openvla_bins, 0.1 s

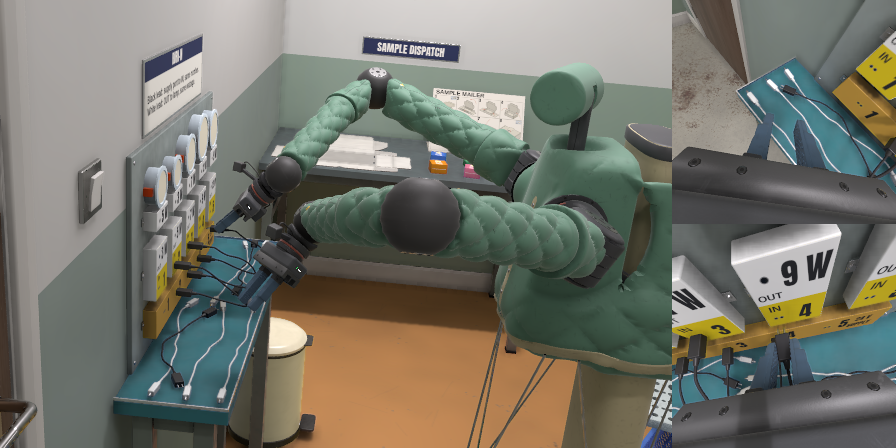R -285 5 1971, -76 60 26, 6 -33 94, 17. L -174 154 1600, -62 76 -18, -59 -31 74, 28. Base. Camera 1591, 8 -94 -33

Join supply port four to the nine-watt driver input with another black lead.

126 128 128 128 128 128 0 125 131 127 128 123 126 51 128 128 128
